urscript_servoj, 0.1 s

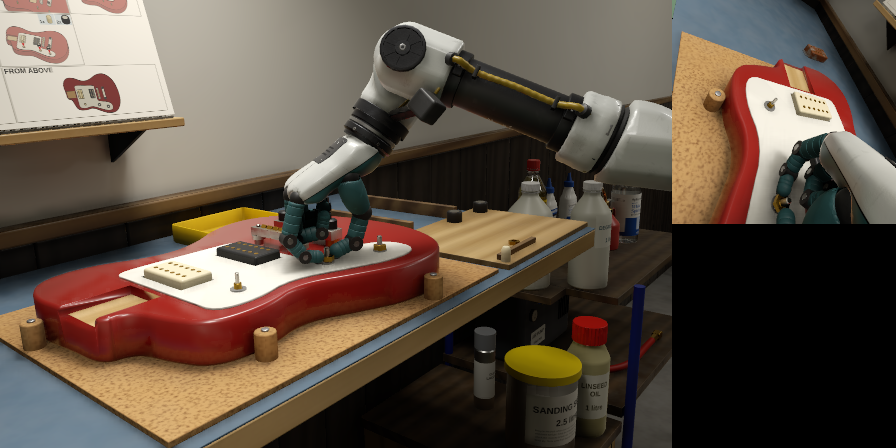R joints 25 13 88 31 -81 -28, 555 -261 52, 0 0 -100, 87 50 0, 1, tips 13 34 107, 23 57 109, 7 45 69, -10 40 63, -21 40 57. Torso joints 441. Base. Camera 343 369 258, 29 -93 -24, -96 -29 -4
servoj([0.4370, 0.2248, 1.5380, 0.5334, -1.4050, -0.4955])
rq_move(251)
set_thumb([0.013, 0.034, 0.107])
set_index([0.023, 0.057, 0.109])
set_middle([0.007, 0.045, 0.069])
set_ring([-0.010, 0.040, 0.063])
set_little([-0.021, 0.040, 0.057])
set_torso([0.441])
set_base([0.000, 0.000, 0.0000])

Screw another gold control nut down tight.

servoj([0.4355, 0.2233, 1.5391, 0.5331, -1.4041, -0.4948])
rq_move(255)
set_thumb([0.020, 0.040, 0.104])
set_index([0.020, 0.053, 0.106])
